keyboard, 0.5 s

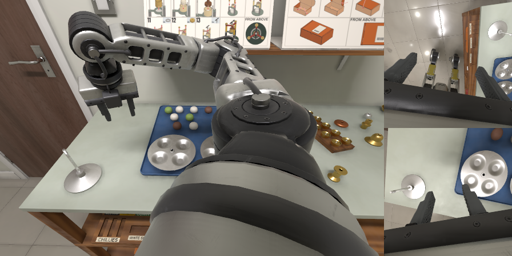R -196 259 372, -13 94 30, 92 1 38, 52. L -411 62 22, 0 100 0, 36 0 93, 110. Base. Head -69 40. Camera 496, 0 64 77, 100 0 0

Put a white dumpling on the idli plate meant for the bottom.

R> d40 f34 w74 i4 e19 j1
